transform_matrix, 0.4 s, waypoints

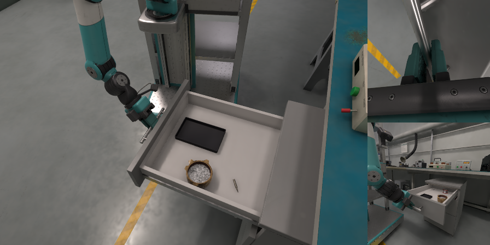R 664 -39 26, 25 62 -74, 16 73 67, 12. Camera 1120 208 673, -59 -17 -79, -20 98 -6
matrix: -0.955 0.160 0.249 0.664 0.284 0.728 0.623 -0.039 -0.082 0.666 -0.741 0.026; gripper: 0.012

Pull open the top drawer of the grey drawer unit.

matrix: -0.955 0.160 0.249 0.655 0.285 0.728 0.623 -0.078 -0.081 0.666 -0.741 0.028; gripper: 0.000
